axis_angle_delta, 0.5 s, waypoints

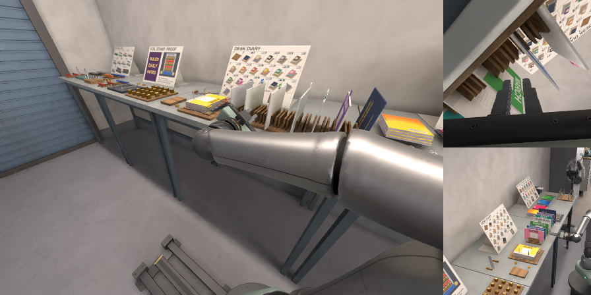R 471 -30 70, 73 -68 0, 55 58 60, 16. Base. Head -9 34. Camera 20 137 256, 82 -12 -56, -15 -99 0

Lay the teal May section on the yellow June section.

position: -11.7 -12.4 0.2; rotation: -0.73 0.69 -0.01 33.7
base: 0.0 0.0 0.0
